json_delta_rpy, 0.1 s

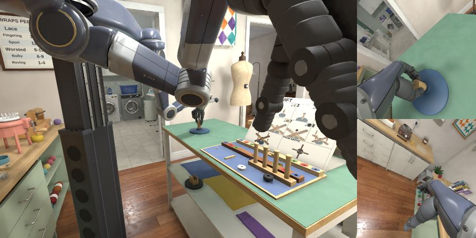R 468 -395 332, 2 1 -100, 41 -91 0, 96, tips 15 -12 123, 21 106 124, 4 106 125, -13 107 122, -28 104 102. L 219 686 69, -1 1 -100, 59 -81 -1, 20, tips 17 -27 125, 24 -60 125, 6 -64 125, -10 -43 57, -22 -42 52. Base. Camera 409 -523 375, -27 94 -22, 96 27 -4

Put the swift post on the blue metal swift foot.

{"left": {"position": {"x": 0.6, "y": -0.5, "z": -0.1}, "rotation": {"roll": -0.1, "pitch": 0.0, "yaw": -11.0}, "grip": 0.05, "thumb": {"thumb_x": -0.5, "thumb_y": 1.2, "thumb_z": -0.1}}}
